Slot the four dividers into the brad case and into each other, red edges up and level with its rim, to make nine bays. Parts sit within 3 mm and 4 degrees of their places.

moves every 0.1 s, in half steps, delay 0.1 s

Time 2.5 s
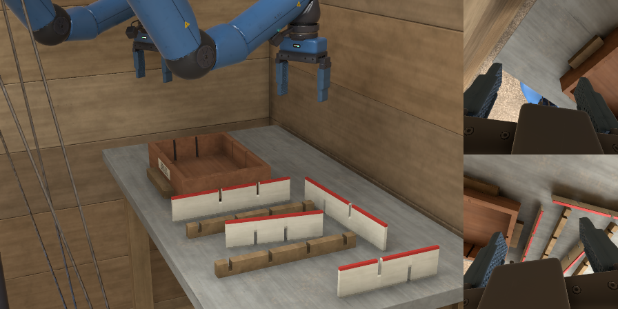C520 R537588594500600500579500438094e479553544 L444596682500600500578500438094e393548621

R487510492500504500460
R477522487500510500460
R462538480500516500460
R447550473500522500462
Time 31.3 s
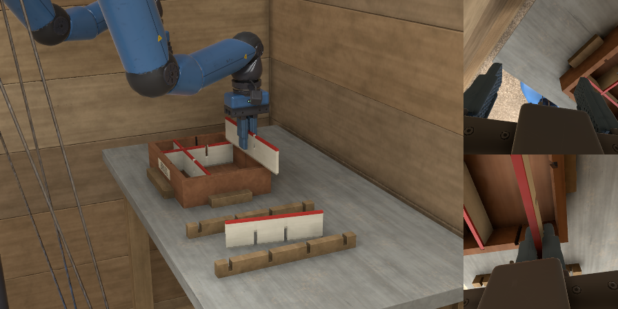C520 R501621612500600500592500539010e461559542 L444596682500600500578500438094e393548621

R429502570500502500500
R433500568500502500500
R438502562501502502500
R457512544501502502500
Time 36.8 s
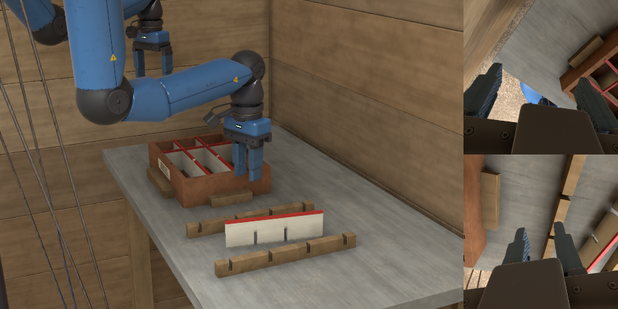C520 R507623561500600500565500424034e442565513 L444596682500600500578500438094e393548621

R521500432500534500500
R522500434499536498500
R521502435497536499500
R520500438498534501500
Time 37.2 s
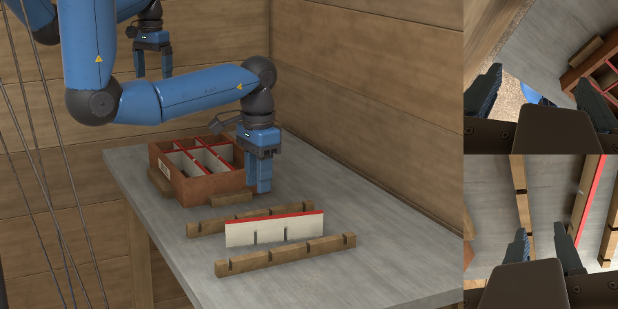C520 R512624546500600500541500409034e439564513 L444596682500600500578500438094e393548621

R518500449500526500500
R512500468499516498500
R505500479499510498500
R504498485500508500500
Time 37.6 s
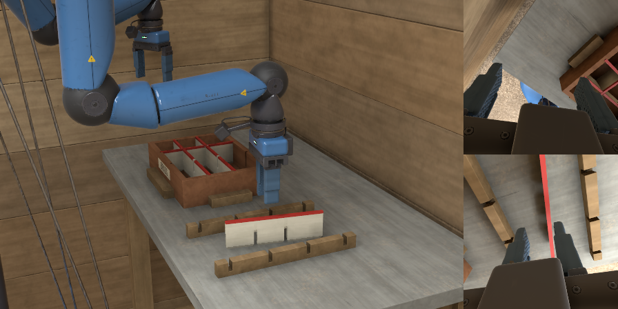C520 R515624537500600500525500403034e438564513 L444596682500600500578500438094e393548621

R505498489500506500500
hold
hold
hold
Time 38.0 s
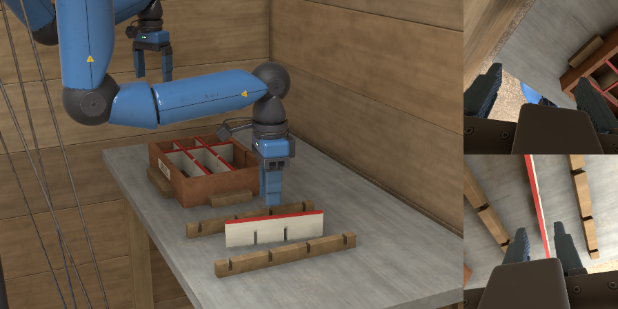C520 R516624535500600500521500402034e439564513 L444596682500600500578500438094e393548621

R500524500
R500550500
R500562500
R500564500
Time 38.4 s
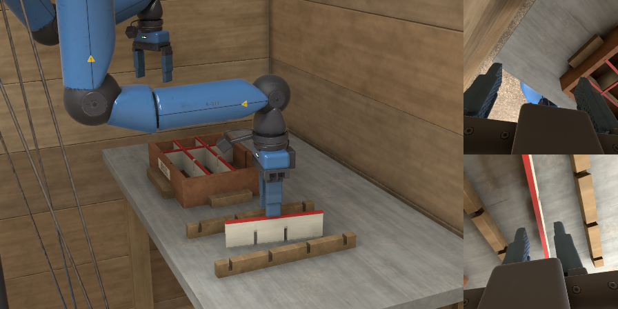C520 R516633535500600500521500402034e439565514 L444596682500600500578500438094e393548621

R500554500
R500540500
R500524500
R499510498500500500466
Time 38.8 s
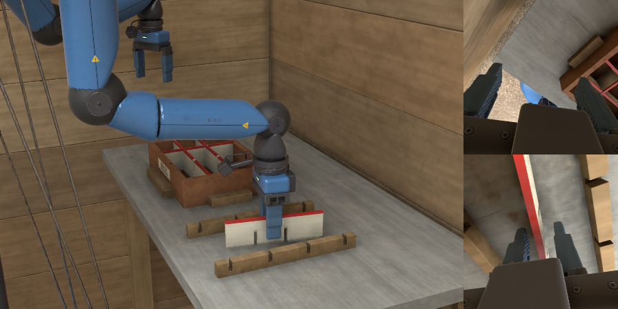C520 R516642535500600500521500402034e441565514 L444596682500600500578500438094e393548621

R499504498
R500502500
hold
hold
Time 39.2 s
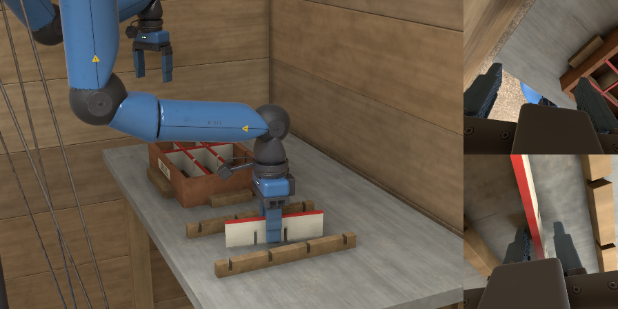C520 R516643535500600500521500402018e441565514 L444596682500600500578500438094e393548621

hold
hold
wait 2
R500478500
R500454500
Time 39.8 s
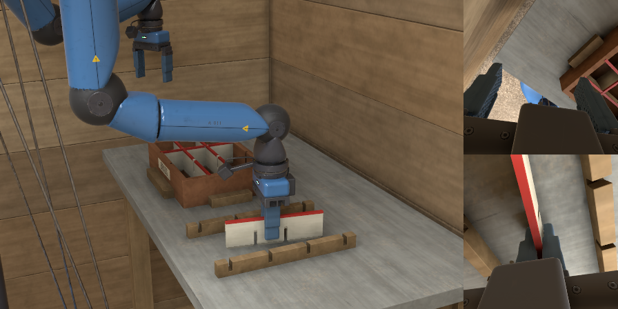C520 R516641535500600500521500402010e441565514 L444596682500600500578500438094e393548621

R498432501
R497416502
R489416520
R481428542498498501500
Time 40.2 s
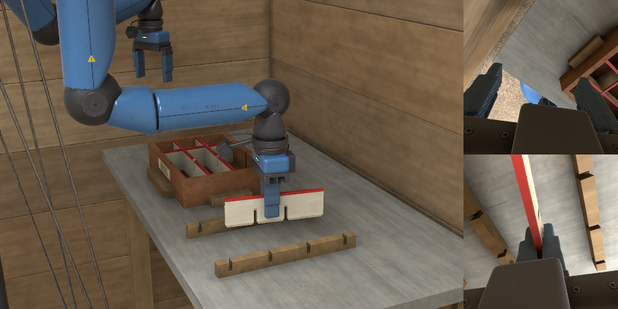C520 R516626535500600500521500402010e438564513 L444596682500600500578500438094e393548621

R472460568498496501500
R465490587500494500500
R460502593501494502500
R458504594501494502500
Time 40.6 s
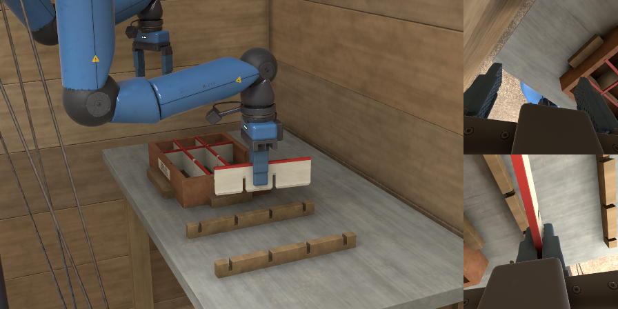C520 R508619554500600499525499403010e440565512 L444596682500600500578500438094e393548621

R459504596503494501500
R459504596503494501500
R458504594501494502500
R459504596500494500500
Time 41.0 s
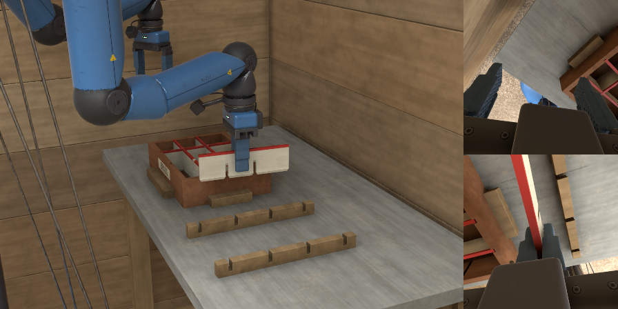C520 R500620573500600499529499404010e445565516 L444596682500600500578500438094e393548621

R459504596500494500500
R459504596503496501500
R459504596503496501500
R461504595501494502500
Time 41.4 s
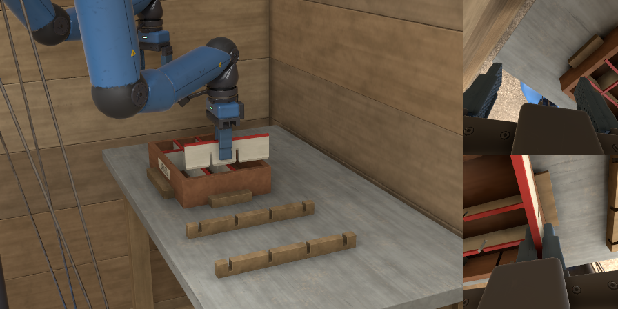C520 R491621594500600499533499405010e451564527 L444596682500600500578500438094e393548621

R462504589501494502500
R465504580500494500500
R475512556
R485518532
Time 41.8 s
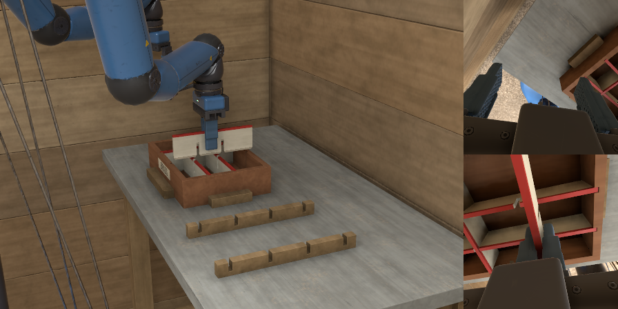C520 R483622613500600499537499407010e454561539 L444596682500600500578500438094e393548621

R493512512
R499502503
hold
hold
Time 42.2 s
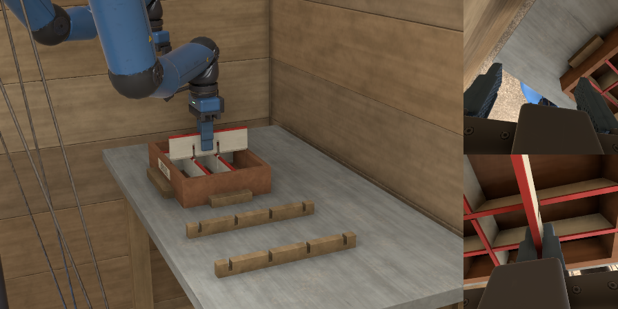C520 R482624615500600499537499407010e454560541 L444596682500600500578500438094e393548621

R499508498
R499518498503498501500
R502522499
R502522499
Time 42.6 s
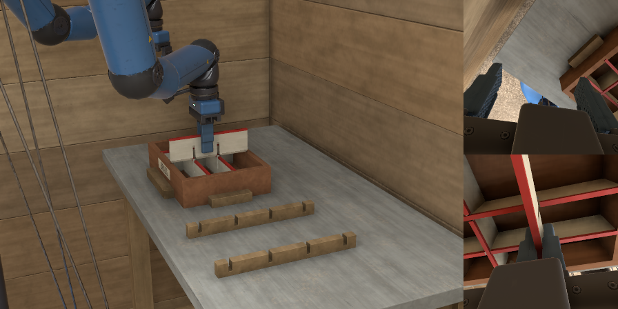C520 R482627615500600500537500407010e454561540 L444596682500600500578500438094e393548621

R500526500
R499530498
R500530500
R500532500
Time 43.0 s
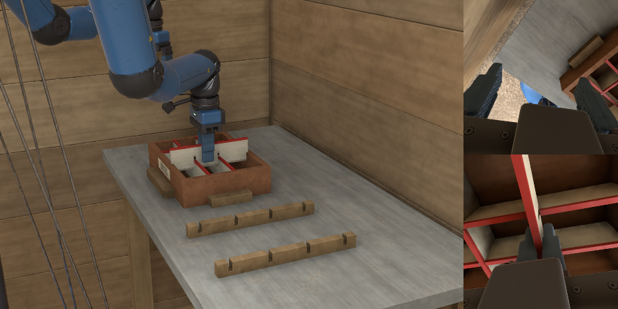C520 R482633615500600500537500407010e454560541 L444596682500600500578500438094e393548621

R500532500
R499528498
R499520498
R500514500
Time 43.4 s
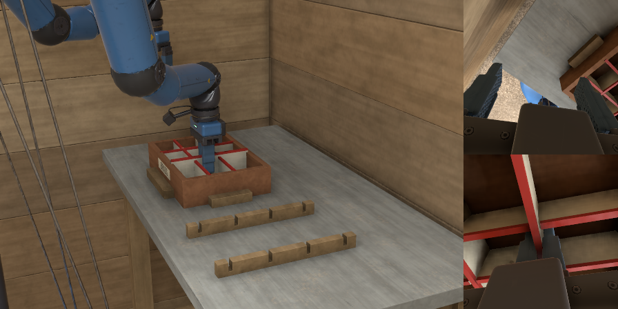C520 R482640615500600500537500407010e455560543 L444596682500600500578500438094e393548621

hold
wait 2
R500502500500500500510
R499502498500500500506
hold
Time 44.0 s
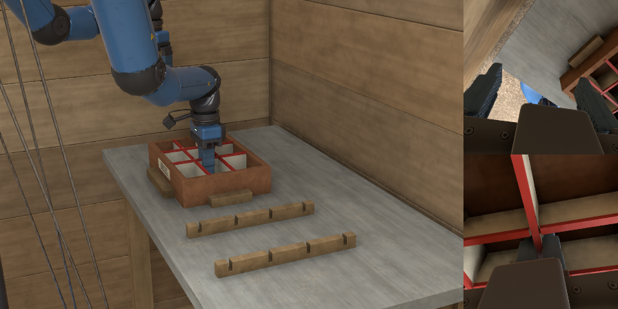C520 R482641615500600500537500407010e455560543 L444596682500600500578500438094e393548621

hold
hold
R500500500
R500496500500500500518
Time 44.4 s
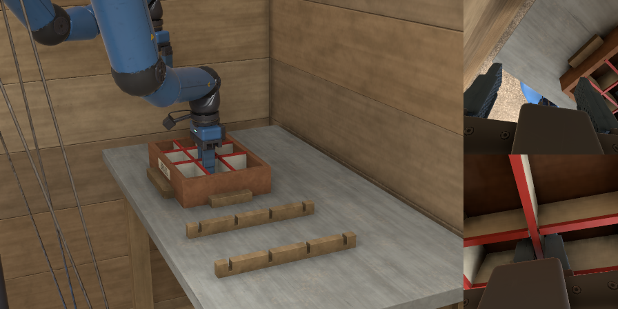C520 R482642615500600500537500407016e455560543 L444596682500600500578500438094e393548621

R500478500
R500458500
R500436500
R499420496
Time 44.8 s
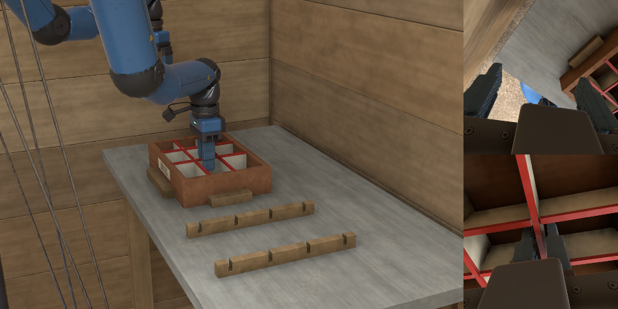C520 R482630615500600501537501407034e454560541 L444596682500600500578500438094e393548621

R491416477
R483424454
R474446430
R469468417
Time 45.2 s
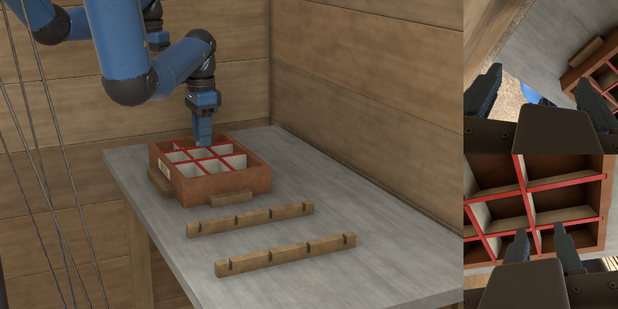C520 R478617606500600501537501407034e450563531 L444596682500600500578500438094e393548621

R471480418
R475484432
R482490452
R490494471
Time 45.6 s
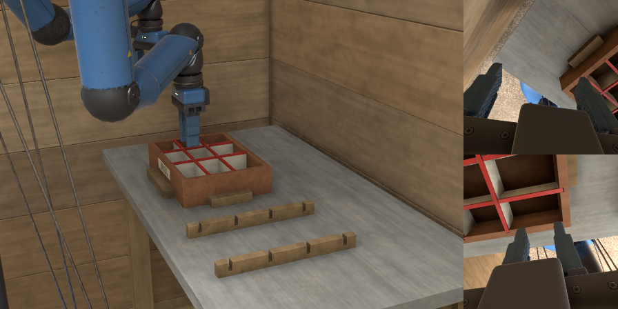C520 R472613590500600501537501407034e445565516 L444596682500600500578500438094e393548621

R495498486
hold
hold
hold
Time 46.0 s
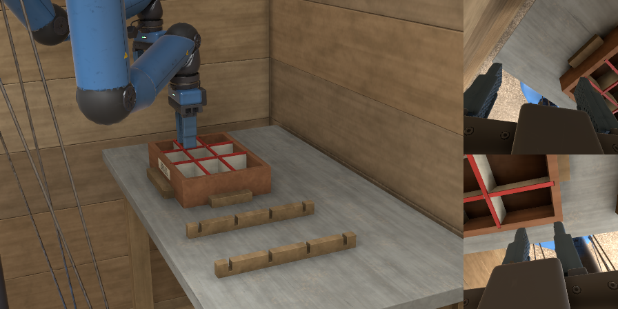C520 R472613589500600500537500407034e444565515 L444596682500600500578500438094e393548621

hold
hold
hold
hold
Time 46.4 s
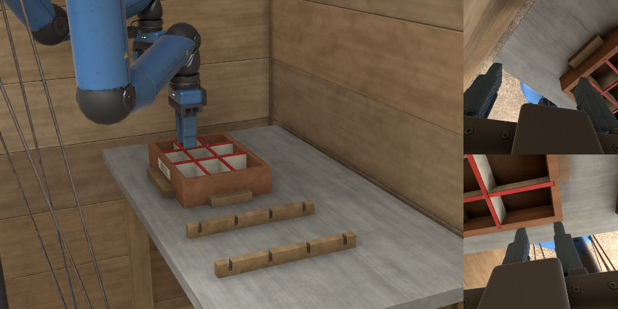C520 R472613589500600500537500407034e444565515 L444596682500600500578500438094e393548621

hold
hold
